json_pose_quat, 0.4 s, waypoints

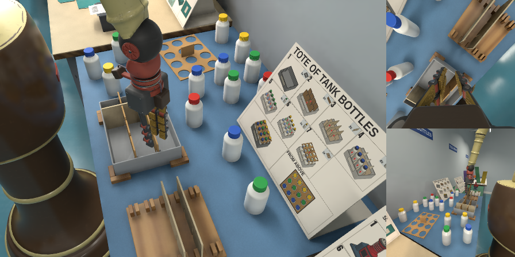R 408 -321 154, 0 1 -100, -78 -63 0, 26. Base. Camera 322 -855 777, 22 63 -75, 94 -34 0
{"arm": {"position": [0.408, -0.321, 0.154], "rotation": [0.003, -0.902, 0.431, 0.002], "gripper": 0.026}, "base": [0.000, 0.000, 0.000]}

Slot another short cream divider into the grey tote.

{"arm": {"position": [0.418, -0.415, 0.150], "rotation": [-0.002, -0.809, 0.588, 0.000], "gripper": 0.029}}
